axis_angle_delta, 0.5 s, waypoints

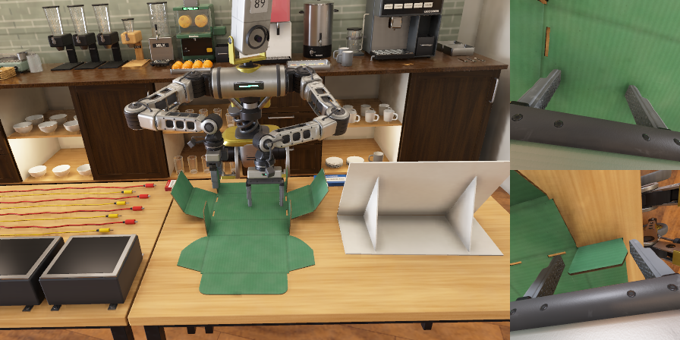R 368 -124 50, 0 0 -100, -100 4 0, 96. L 494 50 16, 18 -1 -98, -4 -100 0, 95. Base. Camera 1588 48 702, -89 -2 -46, 0 100 -4

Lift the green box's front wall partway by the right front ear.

right position: 2.2 0.0 1.7; rotation: 0.27 0.94 0.22 0.1
left position: -0.1 0.1 -2.2; rotation: 0.30 0.95 0.01 0.6; gripper: 9.6
base: 0.0 0.0 0.0
